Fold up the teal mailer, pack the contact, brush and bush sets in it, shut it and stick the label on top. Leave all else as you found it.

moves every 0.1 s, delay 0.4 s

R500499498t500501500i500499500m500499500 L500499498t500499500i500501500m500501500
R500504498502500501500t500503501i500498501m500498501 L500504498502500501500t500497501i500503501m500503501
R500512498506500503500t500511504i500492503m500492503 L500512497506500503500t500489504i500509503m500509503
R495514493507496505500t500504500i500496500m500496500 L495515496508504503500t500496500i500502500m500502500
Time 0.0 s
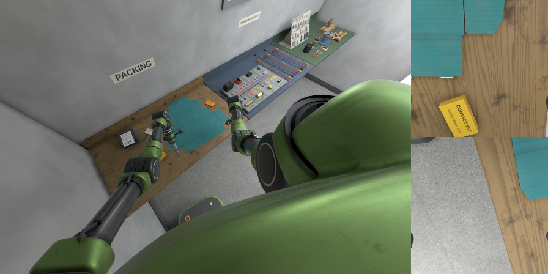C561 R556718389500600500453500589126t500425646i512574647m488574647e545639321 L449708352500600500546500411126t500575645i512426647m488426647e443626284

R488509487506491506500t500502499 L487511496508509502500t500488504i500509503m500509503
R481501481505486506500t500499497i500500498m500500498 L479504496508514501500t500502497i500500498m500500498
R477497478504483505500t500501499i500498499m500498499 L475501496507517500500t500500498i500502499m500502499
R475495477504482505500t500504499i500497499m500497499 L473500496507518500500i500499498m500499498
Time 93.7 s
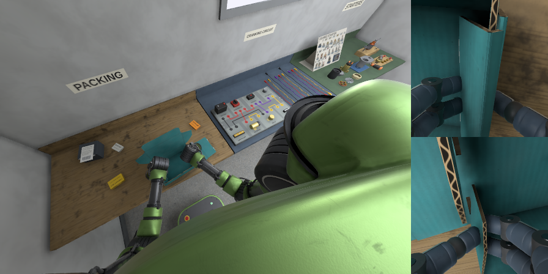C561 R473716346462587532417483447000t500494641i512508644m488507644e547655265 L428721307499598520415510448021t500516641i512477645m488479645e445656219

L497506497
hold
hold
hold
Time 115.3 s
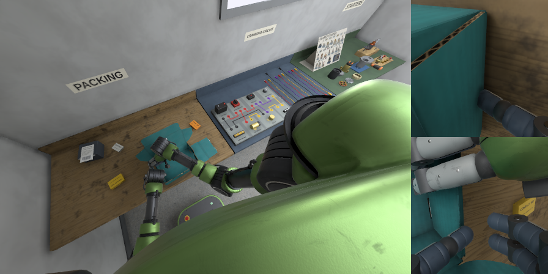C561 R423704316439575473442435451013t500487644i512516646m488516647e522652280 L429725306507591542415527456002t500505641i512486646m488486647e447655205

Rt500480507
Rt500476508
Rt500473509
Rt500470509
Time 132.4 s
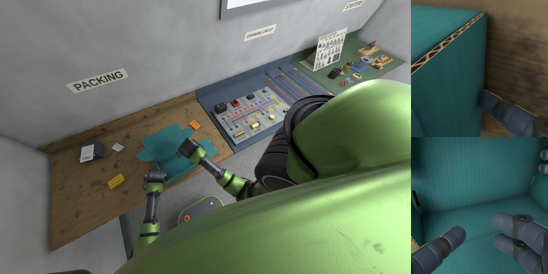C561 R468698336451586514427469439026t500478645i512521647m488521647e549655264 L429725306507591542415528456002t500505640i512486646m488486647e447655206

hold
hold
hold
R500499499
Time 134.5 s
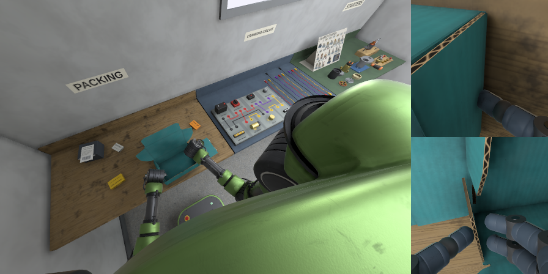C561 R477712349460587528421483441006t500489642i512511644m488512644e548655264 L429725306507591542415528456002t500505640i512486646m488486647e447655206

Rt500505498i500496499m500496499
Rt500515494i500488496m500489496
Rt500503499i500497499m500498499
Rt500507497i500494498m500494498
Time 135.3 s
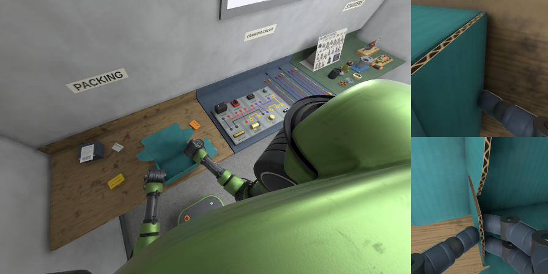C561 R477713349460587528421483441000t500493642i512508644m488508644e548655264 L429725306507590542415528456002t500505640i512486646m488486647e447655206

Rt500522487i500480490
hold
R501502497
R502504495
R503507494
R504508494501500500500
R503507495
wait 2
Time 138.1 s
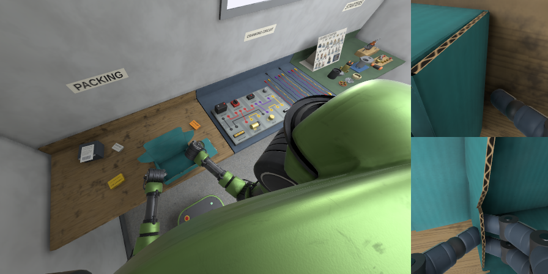C561 R477714348460587529421483441000t500494641i512507645m488508644e549655263 L429724306507591542415528456024t500520645i512480646m488479647e447655206

L498466501503505482500t500497500i500503500m500503500
L499474505504505481500t500494498i500504499m500504499
L501481508503504480500t500487495i500510497m500511497
L503490511503504481500t500500501i500500501m500501500
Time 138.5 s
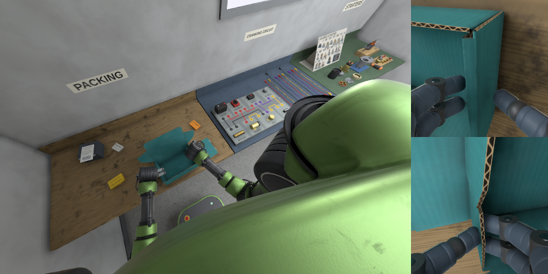C561 R477714348460587529421483441000t500494641i512507645m488508644e549655263 L430711305519589541416536460026t500522645i512479646m488479647e447655204

L505497512503503483500t500492498i500507498m500507498
L504500509502502489500t500505503i500498502m500497502
L503501504501501494500t500495498i500505499m500504499
Rt500520488i500478487 L501500501t500505503i500497502m500497502
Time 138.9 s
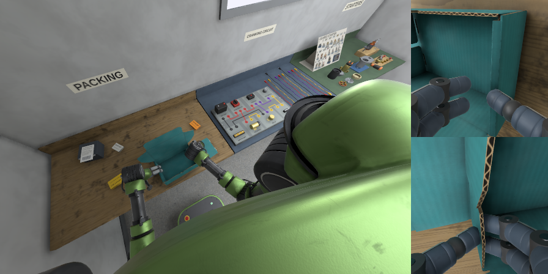C561 R477714348460587529421483441000t500494641i512507645m488507644e550655263 L430702307540581543424555466011t500513642i512485645m488486645e449655207

Lt500504502
hold
hold
L500503500
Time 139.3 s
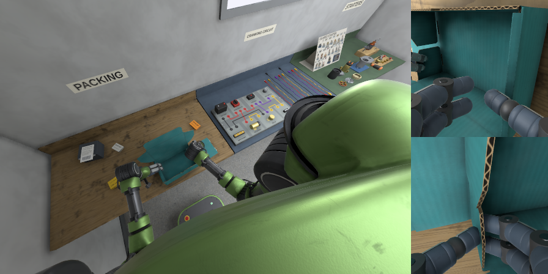C561 R477714348460587529421483441000t500494641i512507645m488508644e550655263 L432702310550575543431565469009t500513643i512487645m488487645e448655211

L500506500
L500509500
L500510499
L500511499
L501512499
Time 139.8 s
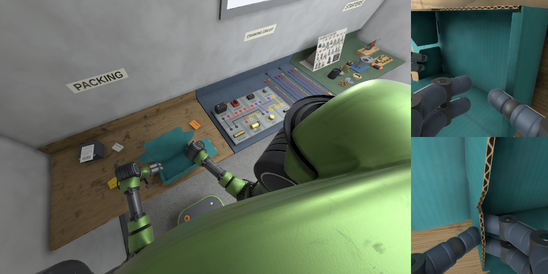C561 R477714348460587529421483441000t500494641i512507645m488507644e550655263 L432702310551575543431565469016t500517646i512484647m488485647e448655212

Lt500506502
Lt500509503
Lt500511504
L503506500t500513505
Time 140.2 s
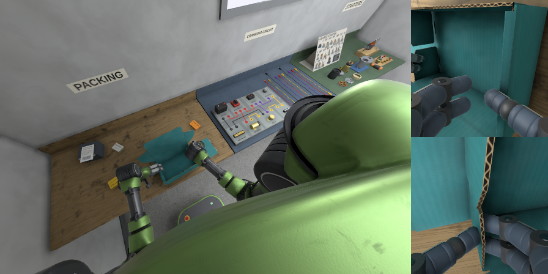C561 R477714348460587530421483441000t500494641i512507645m488507644e549655263 L431705310550575543431565469011t500513644i512484647m488485647e448655212

Lt500515505
Lt500517506
Lt500518506
Lt500520507
L503508500t500521507
L503510500t500522507
L502513500t500524506
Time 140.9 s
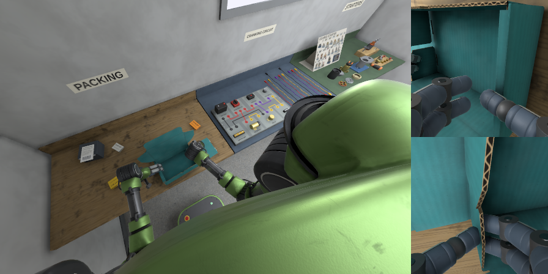C561 R477714348460587530421483441000t500494641i512507645m488507644e549655264 L431706310550575543430565469008t500509642i512484647m488485647e448655212

L502515500t500525506
L502515500t500527506
Lt500529507
Lt500531507
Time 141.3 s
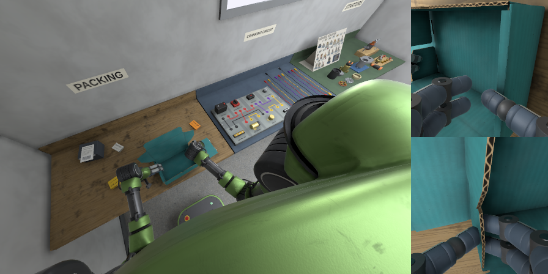C561 R477714348460587530421483441000t500494641i512507645m488507644e549655264 L431705310550575543430565469009t500510643i512484647m488485647e448655212

Lt500533508
Lt500535508
Rt500520489i500477486 Lt500537508
Lt500538507
Lt500539507
Lt500540507
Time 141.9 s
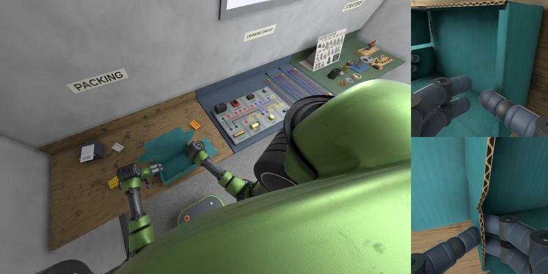C561 R477714348459586530421483441000t500494641i512507645m488507644e549655264 L430706310550575543430565469008t500509642i512484647m488485647e447655213

L502516499
L502518499
L502519499
hold
Lt500541507
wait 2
R501502500t500516493i500481489m500485493 L503504500
Rt500510496i500486493m500490496 L505491501t500545506i500497500m500497500
R501501500t500504499i500495498m500496499 L512482502501499503500
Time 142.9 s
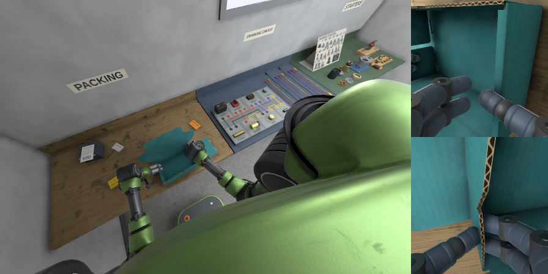C561 R477714348459586530421483441000t500494642i512507645m488507644e549655264 L430706311550575544430565469007t500508642i512484647m488485647e447655213

R500500499t500500499i500501500m500500499 L520480504503498508500i500497500m500496500
R500499499t500498500i500502500m500501500 L528485507503498511500t500531501i500496500m500496500
R500496498t500500499i500499499m500498499 L535492511503498512500t500522499i500495500m500495500
R504485495499500500500t500499500i500500499m500499500 L538505514501498510500t500510499i500496500
R509474492498500500500t500497500i500503500m500503500 L537517517t500508497i500499499m500499499
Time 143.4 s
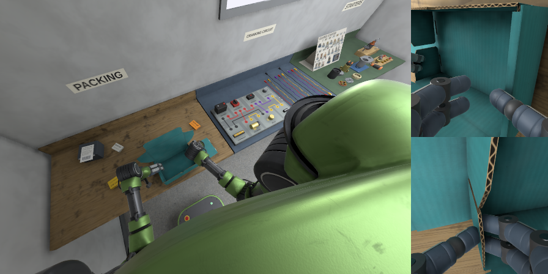C561 R477714348460587529421483441000t500493642i512507645m488508645e549655263 L432703310550575543430564469024t500524647i512482647m488483647e447655212

R514470492493498501500t500490502i500510501m500509501 L530531517498500502500t500493499i500509497m500508497
R517472495488497502500t500489502i500508501m500509501 L524542515497500498500t500504498i500498500m500498500
R518477498484496503500t500490502i500509501m500509501 L517546513496501495500t500494499
R519482501482496503500t500494502i500506501m500506501 L512546511496501494500t500490499
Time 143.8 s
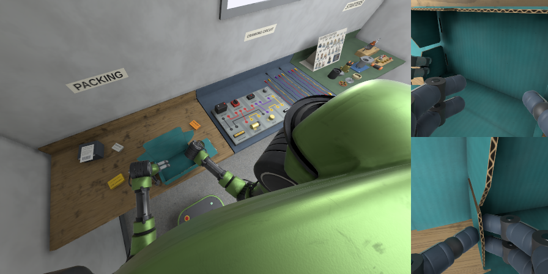C561 R478713347460587529421483441001t500491642i512509645m488510645e550655263 L442700313539580547423556469058t500553647i512478647m488478647e447655208

R525490506481496503500t500496501i500505501 L507539507497500496500t500489500
R533498513480497503500t500497501i500504501m500503501 L504531503t500488500
R539504517480497503500 L502519500t500488500
R541507520480498503500t500497500i500503500m500503500 Lt500488501
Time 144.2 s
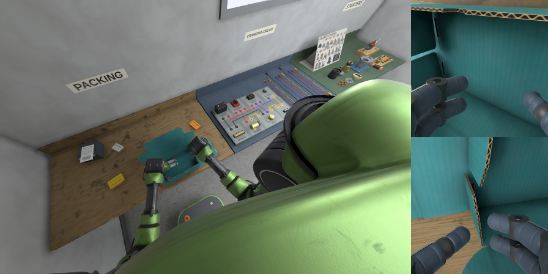C561 R482704345458589518423475441020t500481644i512517646m488518646e550655261 L451711319538581544423555467058t500553646i512479646m488479646e446655214

R541508522479498502500t500498500i500502500m500502500 Lt500497501i500504499m500504499
R541510522480498502500t500498500m500502500 L504507500t500490497i500513496m500512496
R538516521483498502500 Lt500503502i500499500m500499500
R535524518487498501500 Lt500505503
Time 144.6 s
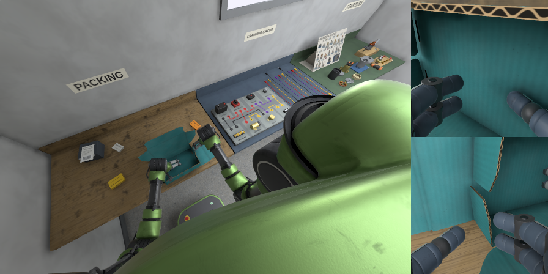C561 R492702348454589497426460446029t500477645i512522647m488522647e546655265 L452721321540581542425556465040t500533644i512476647m488476646e446656218

R531534516 Lt500509505
R526539514 Lt500510505
R518531509 Lt500511504
Lt500512504
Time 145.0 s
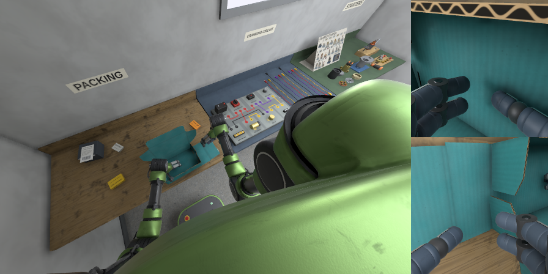C561 R505705354451584476429446455032t500475645i512524647m488524647e541655276 L453723321541581542425556465019t500519642i512483645m488483644e446656218

Lt500513503
Lt500514503
Lt500515503
Lt500516503
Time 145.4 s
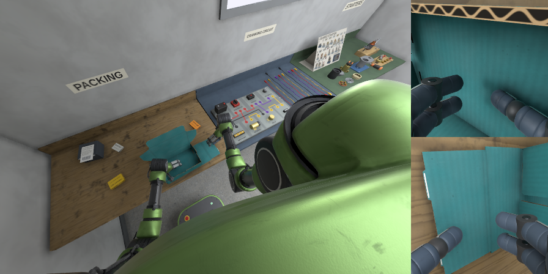C561 R514716359451582470430442458033t500475645i512524647m488524647e541654283 L453722321541581542425556465027t500520644i512476646m488476646e446656218

Lt500517503
Lt500518503
R499500500 Lt500519503
Lt500520503
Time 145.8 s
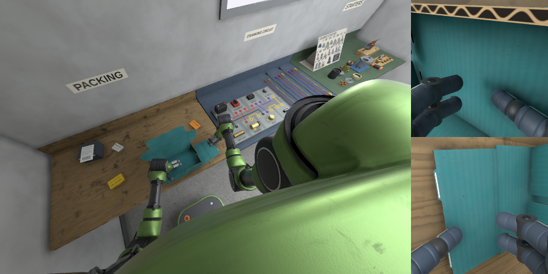C561 R515718359451582470430443457033t500475645i512524647m488524647e541654283 L453722321541581542425556465028t500520645i512476646m488476646e445656218

Lt500520503
Lt500521503
Lt500521503
R499500499 Lt500522503
Lt500523503
R504502499
R512504498 Lt500524503
R515508497 Lt500524503
R511513497 Lt500525502
R503513497
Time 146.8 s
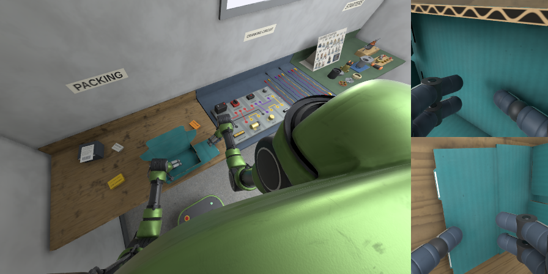C561 R514718359452582470430443457033t500475645i512524647m488524647e541654283 L453722321541581542425557465030t500523645i512476646m488476646e445656218

R495509496 Lt500526502
R491504495
R489501493 Lt500526503
R490500494
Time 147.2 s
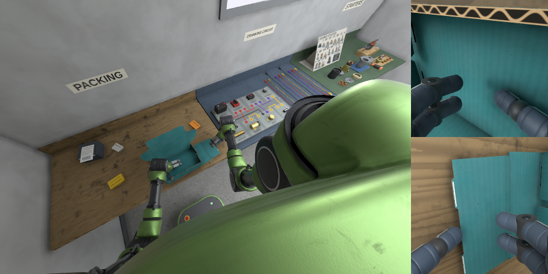C561 R518721359451582470430443457033t500475645i512524647m488524647e541654283 L453722322541580543425557465031t500523645i512476646m488476646e445656218

R492499495
R494497496 Lt500525502
R495494496499500501500 Lt500525502
R494490496t500504500
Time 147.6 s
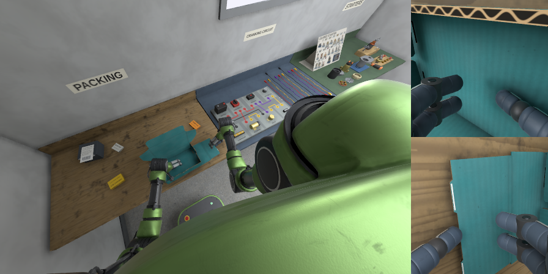C561 R516722358452583471430444457034t500474645i512524647m488524647e541655282 L453722322541581543425557465032t500525645i512476646m488476646e445656218

R494486496
R493483495t500507500
R491481494t500508499
R490481493t500510499
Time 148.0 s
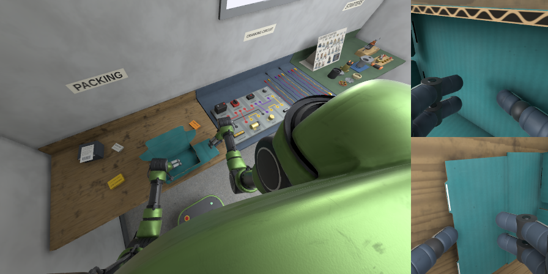C561 R515721357452583471429444457038t500470646i512524647m488524647e541655281 L453721321541581542425556465033t500525645i512476646m488476646e445656218

R488481492t500511498
R486482491t500511498
R484483490t500511498 Lt500524503
R483485490
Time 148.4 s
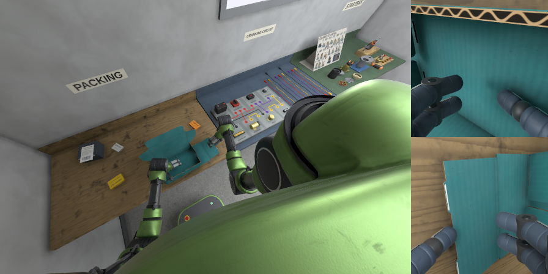C561 R514715357452583471429444457038t500469647i512524647m488524647e541655280 L452721321541581542425556465034t500526645i512476646m488476646e445656218

R485488490
R488491492
Rt500501500 Lt500524502
R495498497t500498500
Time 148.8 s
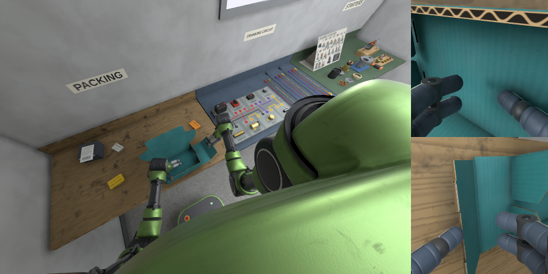C561 R511709355452583471429444457030t500477645i512524647m488524647e541655279 L453721322541581543425556465034t500526645i512476646m488476646e445656218

Rt500497500
Rt500496501 Lt500523502
Rt500497501
Rt500497501
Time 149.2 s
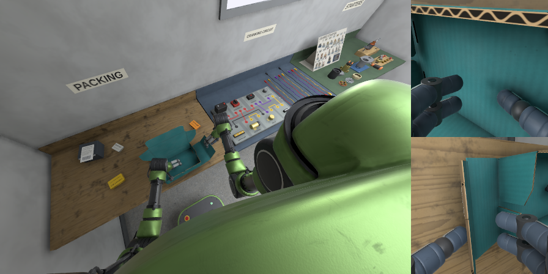C561 R508707353452582470430443457027t500481645i512524647m488524647e541655278 L453721322541581543425556465034t500526646i512476646m488476646e445656219

Rt500498500i500501500m500501500
R502503499504501507500t500495500i500503500m500503500
R506508499509502516500t500498500i500501500m500501500
R509513500509502521500t500493500i500506500m500505500
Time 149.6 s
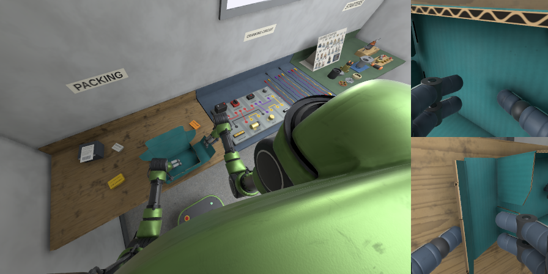C561 R508707353451582470430443457032t500476646i512524647m488524647e541655278 L453721322541581543425556465034t500526646i512476646m488476646e445656219

R509517501503501521500t500497500i500502500m500502500
R507519502497499518500t500491499i500507500m500507500
R504520502493498516500t500496499i500502500m500502500
R499517500492497514500t500491499i500508500m500508500
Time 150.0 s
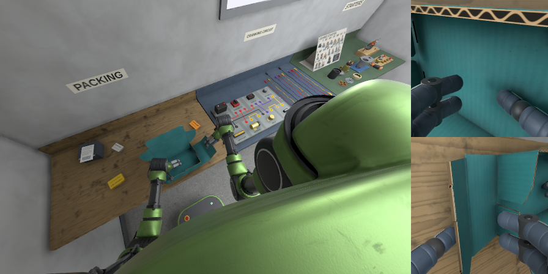C561 R509708352443578475435439455038t500471646i512526647m488526647e542655275 L453721322541581542425556465033t500526646i512476646m488476646e445656218

R495512497492497513500t500499500i500503500m500503500
R489504493493498511500t500496501i500508500m500508500
R485495490494498510500t500500501i500504500m500504500 Lt500523502
R480486487494498509500t500495500i500508500m500508500
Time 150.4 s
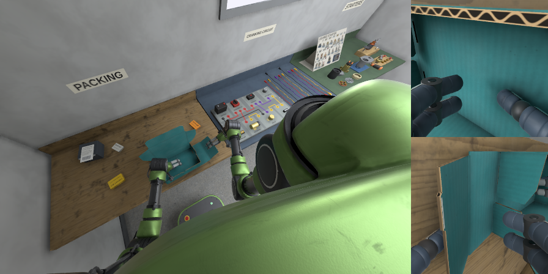C561 R511714353428564472450425456050t500464645i512531647m488531647e543655274 L453721322541581543425556465033t500526646i512476646m488476646e445656219

R478480486495498509500t500499500i500502500m500502500 Lt500522502
R478477486495498509500t500493500i500507500m500507500
R480476487495498508500t500497500i500502500m500502500
R482476488494498510500t500491500i500508500m500508500
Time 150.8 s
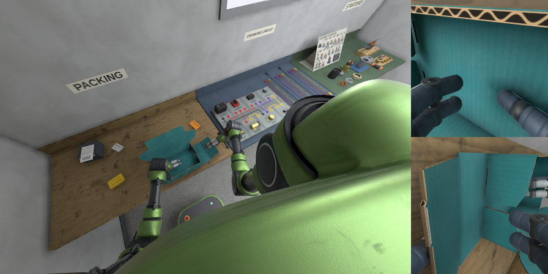C561 R507715351422552466462416461060t500460646i512537647m488537647e543655278 L453721322541581542425556465033t500526646i512476646m488476646e445656219

R483475490493498512500t500497500i500504500m500504500
R484476490492497515500t500493500i500507500m500507500
R484477491491497516500
R484481491490497516500
